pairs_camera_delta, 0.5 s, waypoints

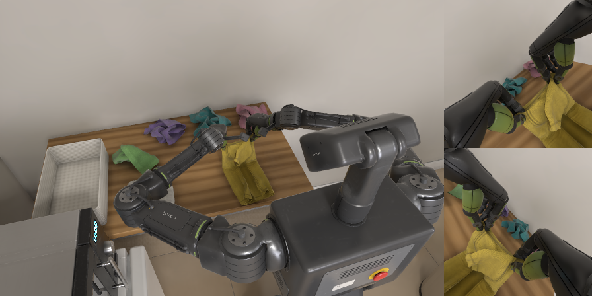R 108 -39 1220, -18 62 77, -64 -66 38, 0, tips 14 39 124, 18 53 126, 4 52 126, -13 47 122, -28 49 109. L 6 -11 1195, 14 52 84, 1 85 -53, 0, tips 14 -38 124, 19 -52 126, 4 -51 124, -12 -47 122, -28 -49 109. Base. Camera 1863, -3 -71 -71

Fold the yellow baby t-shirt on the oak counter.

R: position x=+15 y=+29 z=-29 rotation rx=+3.5 ry=-1.3 rz=+1.2 thumb thumb_x=+3 thumb_y=+21 thumb_z=-8 index index_x=+1 index_y=-15 index_z=-6 middle middle_x=+1 middle_y=-6 middle_z=-3 little little_x=+0 little_y=+1 little_z=+0 | L: position x=+14 y=+29 z=-28 rotation rx=+3.8 ry=-1.2 rz=+1.0 thumb thumb_x=+3 thumb_y=-21 thumb_z=-8 index index_x=+0 index_y=+14 index_z=-5 middle middle_x=+0 middle_y=+4 middle_z=-2 ring ring_x=+0 ring_y=+0 ring_z=+0 little little_x=+0 little_y=+0 little_z=+0 | base forward=+0 left=+0 turn_left=+0.0
